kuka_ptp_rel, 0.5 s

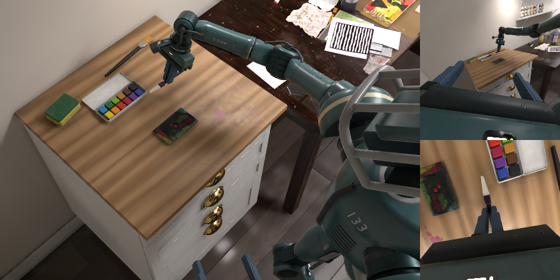R joints 44 60 -19 57 -110 87 -60, 515 -577 60, 31 16 -94, 64 -76 9, 8. L joints 11 31 1 132 -83 64 -59, 380 97 245, 29 -95 -7, -87 -24 -43, 110. Torso joints 432. Camera 420 425 1210, -2 -55 -83, -100 4 0

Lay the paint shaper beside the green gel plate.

R: PTP_REL {A1 -3.68, A2 -3.05, A3 0.94, A4 15.87, A5 -8.32, A6 0.00, A7 34.83}
R: GRIP(0.4)
